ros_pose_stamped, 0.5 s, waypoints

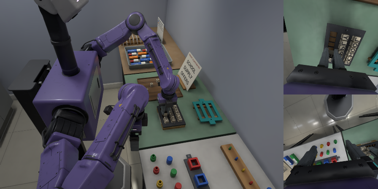R 298 -199 236, 0 0 -100, 0 100 0, 94. L 466 65 72, 0 0 -100, 99 13 0, 17. Base. Camera 307 -588 819, 3 73 -69, 100 -3 1
right_pose: {position: {x: 0.2983, y: -0.1990, z: 0.2358}, orientation: {x: 0.000, y: -1.000, z: 0.000, w: 0.000}}
right_gripper: {position: 0.0940}
left_pose: {position: {x: 0.4665, y: 0.0654, z: 0.0718}, orientation: {x: -0.660, y: -0.751, z: 0.000, w: 0.001}}
left_gripper: {position: 0.0171}
base: {forward: 0.0000, left: 0.0000, turn_left: 0.000}

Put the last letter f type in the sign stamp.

right_pose: {position: {x: 0.2982, y: -0.1989, z: 0.2359}, orientation: {x: 0.000, y: -1.000, z: 0.000, w: 0.000}}
left_pose: {position: {x: 0.4662, y: 0.0665, z: 0.0513}, orientation: {x: -0.660, y: -0.751, z: 0.000, w: 0.001}}
left_gripper: {position: 0.0112}
